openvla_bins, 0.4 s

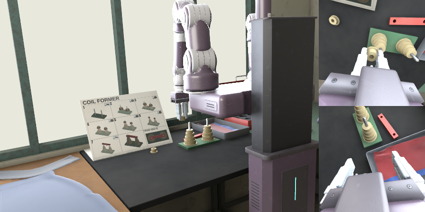R 375 21 1468, -59 80 -7, -30 -13 94, 93. L 111 50 1363, 5 98 19, 87 -14 47, 25. Base. Camera 460, -7 -98 -18

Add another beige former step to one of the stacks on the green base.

128 128 128 128 128 128 251 150 132 133 128 128 128 0 128 128 128
